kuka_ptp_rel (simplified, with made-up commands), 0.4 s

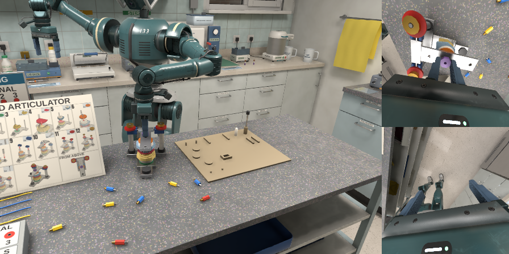R joints -23 123 37 114 -58 86 -140, 375 -301 341, 0 0 -100, 0 -100 0, 110. L joints 80 50 -83 82 -96 89 154, 527 308 147, 0 -1 -100, 85 52 -1, 24. Torso joints 502. Base. Camera 1299 813 600, -83 -35 -43, -40 92 3

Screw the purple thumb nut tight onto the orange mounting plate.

R: PTP_REL {A1 -0.36, A2 0.37, A3 0.10, A4 -0.34, A5 0.12, A6 -0.14, A7 -0.10}
L: PTP_REL {A1 -0.78, A2 -0.36, A3 -0.45, A4 -0.73, A5 -0.42, A6 -1.18, A7 -17.86}
L: GRIP(0.0)
